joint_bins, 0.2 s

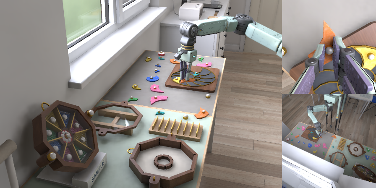R joints 32 103 -87 93 -77 92 -5, 743 143 88, 0 0 -100, 92 -40 0, 12. Torso joints 572. Base. Camera 294 1614 756, 39 -80 -45, -90 -43 0

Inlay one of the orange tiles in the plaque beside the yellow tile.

131 124 131 126 125 131 65 0 128 128 128 128
